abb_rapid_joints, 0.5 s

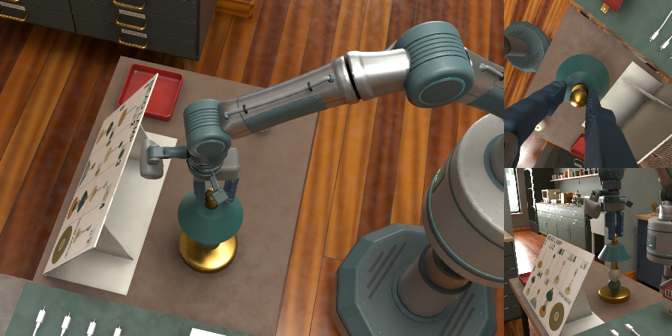R joints -44 51 65 0 64 94, 526 488 1032, -1 0 -100, 76 65 -1, 37. Torso joints 260. Base. Camera 187 976 2241, 22 -43 -88, -81 -58 8
MoveAbsJ [-44.4,50.7,65.5,0.5,64.0,93.9], vmax, fine, tool0;
g_MoveTo 36.6;
Set_torso [259.8];
Set_base [0.0,0.0,0.0];

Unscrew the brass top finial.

MoveAbsJ [-43.8,49.3,68.0,-0.1,62.9,147.2], vmax, fine, tool0;
g_MoveTo 20.6;
